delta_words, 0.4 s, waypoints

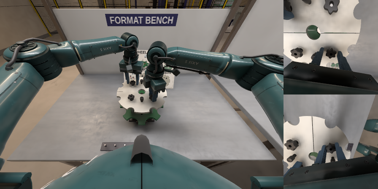R 53 334 319, 1 100 0, 32 -1 -95, 28. L -51 333 434, 0 100 0, -98 0 22, 44. Base. Head 0 45. Camera 541, 0 71 71, 100 0 0

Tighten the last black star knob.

R left 1 up 1 near 1 cw 2 tipleft 1 open 16 L right 0 B500500500 E500499
